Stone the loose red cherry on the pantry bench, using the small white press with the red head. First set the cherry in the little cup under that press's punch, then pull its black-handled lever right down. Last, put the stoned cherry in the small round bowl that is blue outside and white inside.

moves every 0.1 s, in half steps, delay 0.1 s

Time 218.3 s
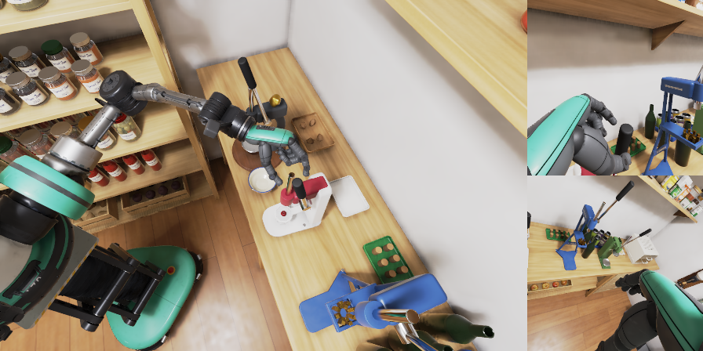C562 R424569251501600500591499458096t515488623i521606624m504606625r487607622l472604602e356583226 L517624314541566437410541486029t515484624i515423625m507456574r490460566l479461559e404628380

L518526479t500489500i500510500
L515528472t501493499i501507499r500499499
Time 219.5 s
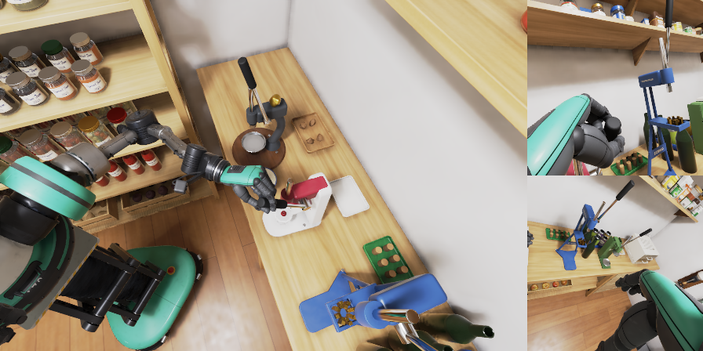C562 R424569251501600500591499458096t515488623i521606624m504606625r487607622l472604602e356584227 L503643300562556444430571494000t517461621i517442623m507456568r491460561l479461555e401669380

L457580492511500463500t499506502i499500500m500500497r500499497l500499498
L466586496511500463500t499509503i499497501m500500504r500500504l500501503
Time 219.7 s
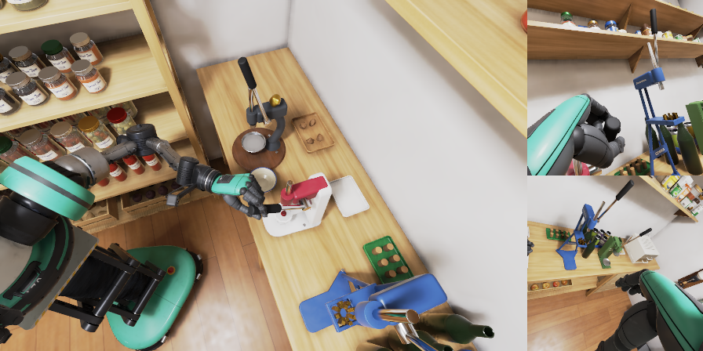C562 R424569251501600500591499458096t515488623i521606624m504606625r487607622l472604602e356583227 L496651298571548448443582498002t516463622i516436625m507456565r491460559l479460553e391688375

L476592499513500464500t499507502i499499500l500501504
L484594499513500464500m500500506
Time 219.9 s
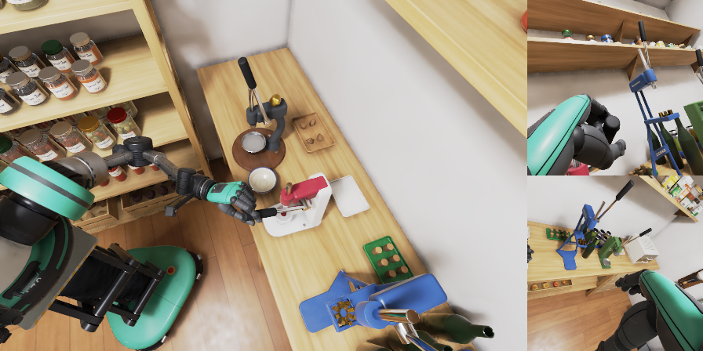C562 R424569251501600500591499458096t515488623i521606624m504606625r487607622l472604602e356583227 L494657297575542449451587500007t515467623i516433626m507456565r491459559l479460553e387694372

L494588501510500467500i499505499m499500506l500500502
L501582504509498473500i499508499r499500502l500500502
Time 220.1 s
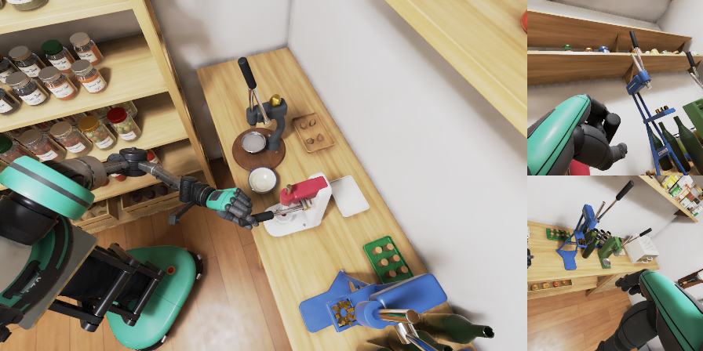C562 R423569251501600500591499458096t515488623i521606624m504606625r487607622l472604602e356583227 L492665297580535451463593505014t515471624i515428626m507456570r491460563l479461557e379702366

R502500502 L507572505508498477500i499509499
L513568507508500479500i499511498m500500502r500500502l500500502
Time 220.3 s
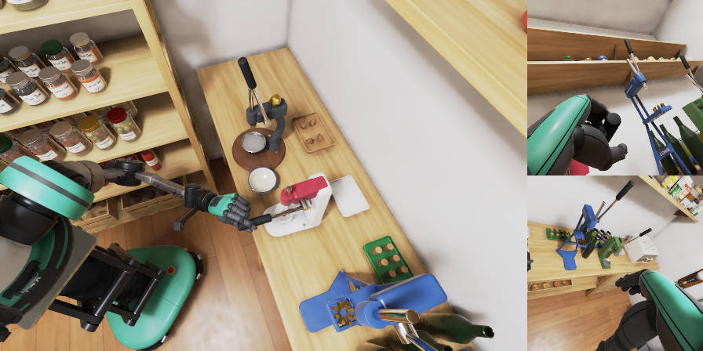C562 R423568251501600500591499458096t515488623i521606624m504606625r487607622l472604602e356583227 L491673297584526453476597509015t515471624i515426627m506456573r490460564l479461558e373710356

L517568507508500481500i499515498m500500502
L521564508507498485500i500516497r500500501
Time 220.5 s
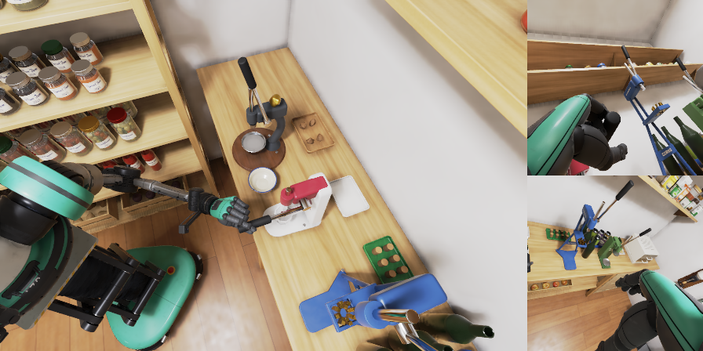C562 R423568251501600500591499458096t515488623i521606624m504606625r487607622l472604602e356583227 L491677297586521453482598512016t515471624i515425627m506456574r490460565l479461559e372711354

L525556509504498489500i500518497
L525550509504498491500i501520496
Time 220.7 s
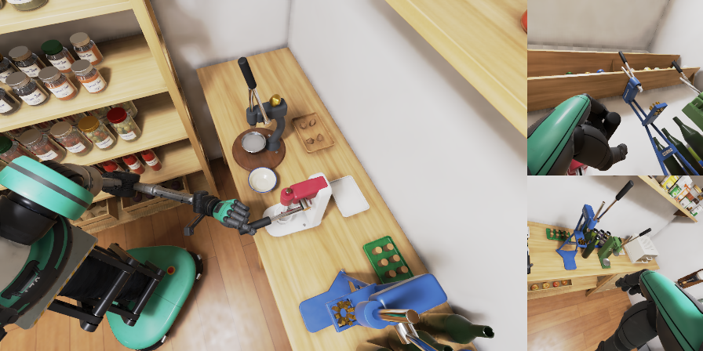C562 R423568251501600500591499458096t515488623i521606624m504606625r487607622l472604602e356583227 L492681297587516453489598514016t515472624i515425627m506457574r490460566l478461559e371713350

L525544509503498494500i501521495
L525538509503498496500i501522495
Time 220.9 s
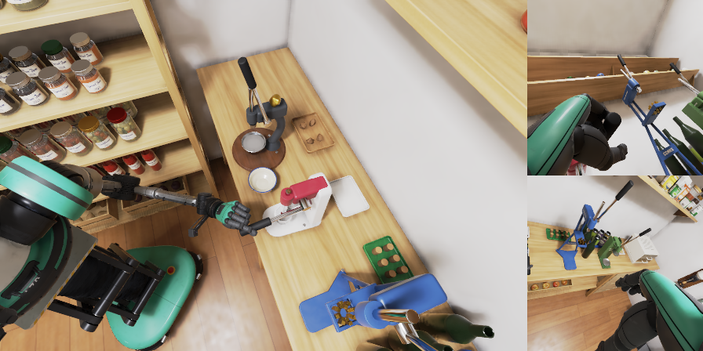C562 R422568251501600500591499458096t515488623i521606624m504606625r487607622l472604602e356583227 L492684297588512453495599516015t515472624i515426627m506457573r490460566l478461559e372714348

L523532508502498500500i501523495m500499503
L519524510i501520495m500499504
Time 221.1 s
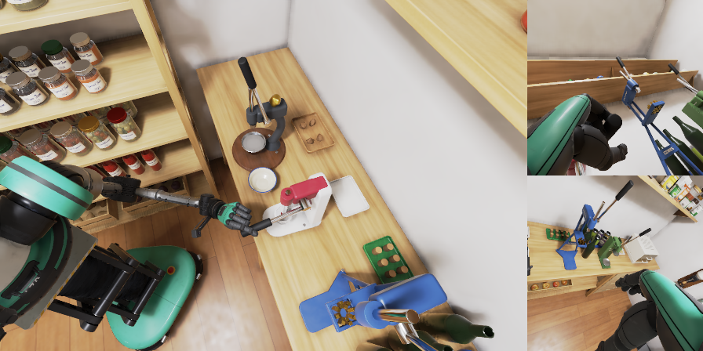C562 R423568251501600500591499458096t515488623i521606624m504606625r487607622l472604602e356583227 L493687297588510453497599517013t515472624i515431626m506457573r490460566l478461559e373715346

Li502521494
hold
